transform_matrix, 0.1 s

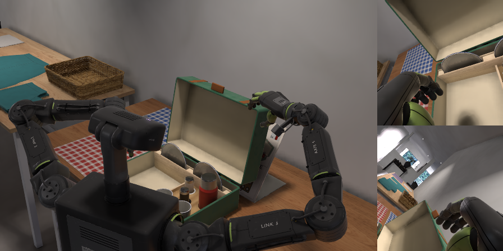R 486 -213 404, 43 54 -73, 26 70 67, 50, tips 15 14 124, 21 79 125, 4 79 126, -13 80 122, -28 82 109. L 406 191 217, 1 1 -100, -100 -6 -1, 66, tips 15 -6 125, 22 -87 126, 4 -87 126, -13 -87 121, -28 -90 109. Base. Camera -748 -580 1021, 80 39 -46, 45 -89 1
right matrix: -0.863 0.261 0.432 0.486 0.478 0.696 0.536 -0.213 -0.161 0.670 -0.725 0.404; gripper: 0.050; thumb: 0.015 0.014 0.124; index: 0.021 0.079 0.125; middle: 0.004 0.079 0.126; ring: -0.013 0.080 0.122; little: -0.028 0.082 0.109
left matrix: 0.063 -0.998 0.008 0.406 -0.998 -0.063 0.009 0.191 -0.009 -0.009 -1.000 0.217; gripper: 0.066; thumb: 0.015 -0.006 0.125; index: 0.022 -0.087 0.126; middle: 0.004 -0.087 0.126; ring: -0.013 -0.087 0.121; little: -0.028 -0.090 0.109
base: 0.000 0.000 0.000

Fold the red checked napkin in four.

right matrix: -0.850 0.195 0.490 0.489 0.507 0.553 0.661 -0.168 -0.143 0.810 -0.569 0.453; ring: -0.013 0.080 0.121
left matrix: -0.059 -0.998 0.009 0.423 -0.998 0.059 0.008 0.237 -0.009 -0.008 -1.000 0.244
